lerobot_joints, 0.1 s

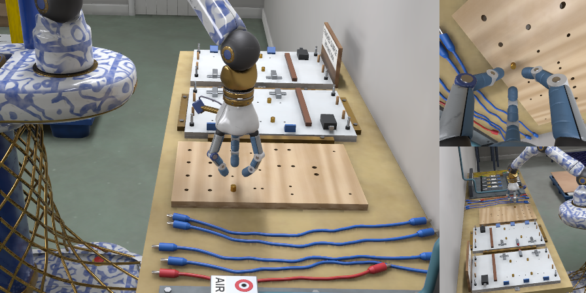R joints 36 50 -5 82 6 49 -74, 480 -349 76, 0 1 -100, 87 50 0, 33, tips 0 -24 146, 22 13 147, -21 12 146. Torso joints 587. Base. Camera 427 -1410 681, 2 88 -47, 100 -1 2
{"j1.pos": 36.5, "j2.pos": 50.2, "j3.pos": -5.3, "j4.pos": 81.6, "j5.pos": 5.7, "j6.pos": 48.8, "j7.pos": -73.7, "grip.pos": 23, "thumb_x.pos": 0.0, "thumb_y.pos": -24.5, "thumb_z.pos": 146.4, "index_x.pos": 21.6, "index_y.pos": 12.7, "index_z.pos": 147.0, "middle_x.pos": -21.0, "middle_y.pos": 12.4, "middle_z.pos": 146.3, "t1.pos": 587.0, "forward.pos": 0.0, "left.pos": 0.0, "turn_left.pos": 0.0}

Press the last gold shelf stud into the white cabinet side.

{"j1.pos": 36.4, "j2.pos": 50.1, "j3.pos": -5.4, "j4.pos": 81.8, "j5.pos": 5.7, "j6.pos": 48.6, "j7.pos": -73.6, "grip.pos": 23, "thumb_x.pos": 0.0, "thumb_y.pos": -24.5, "thumb_z.pos": 146.2, "index_x.pos": 21.7, "index_y.pos": 12.3, "index_z.pos": 146.2, "middle_x.pos": -21.1, "middle_y.pos": 12.5, "middle_z.pos": 146.2, "t1.pos": 587.0, "forward.pos": -0.1, "left.pos": 0.0, "turn_left.pos": 0.0}
